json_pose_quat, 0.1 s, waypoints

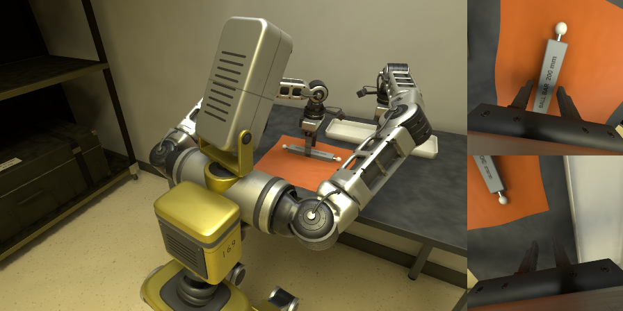R 575 -227 92, 0 0 -100, 100 8 0, 28. L 478 -33 35, 0 0 -100, -99 -12 0, 48. Base. Camera -356 -347 554, 66 53 -54, 60 -80 -5
{"right": {"position": [0.575, -0.227, 0.092], "rotation": [0.000, 0.678, 0.735, 0.000], "gripper": 0.028}, "left": {"position": [0.478, -0.033, 0.035], "rotation": [0.001, -0.747, 0.665, 0.000], "gripper": 0.048}, "base": [0.000, 0.000, 0.000]}

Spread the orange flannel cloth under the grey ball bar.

{"right": {"position": [0.574, -0.227, 0.093]}, "left": {"position": [0.483, -0.022, 0.054], "rotation": [0.000, -0.746, 0.666, -0.001], "gripper": 0.044}}
